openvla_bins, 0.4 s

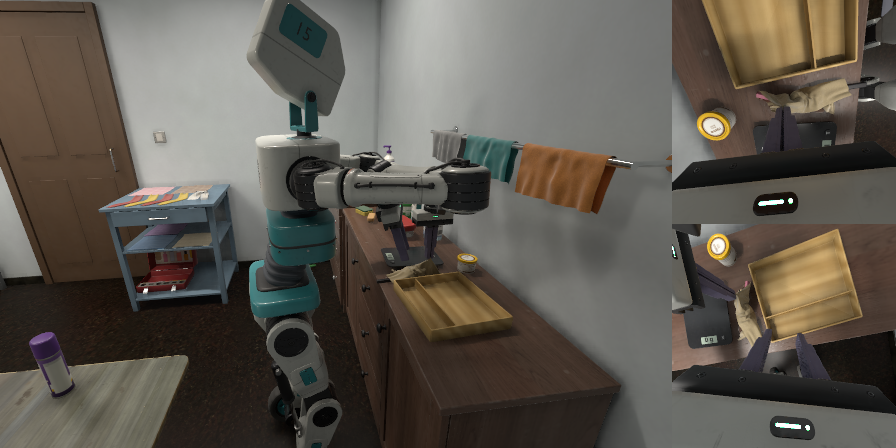R 209 83 965, 34 85 41, -21 50 -84, 46. L 332 108 1129, 2 94 35, -99 7 -12, 2. Base. Camera 588, -2 -94 -35

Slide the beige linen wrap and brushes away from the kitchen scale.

128 128 128 128 128 128 91 141 121 124 130 135 109 2 128 128 128
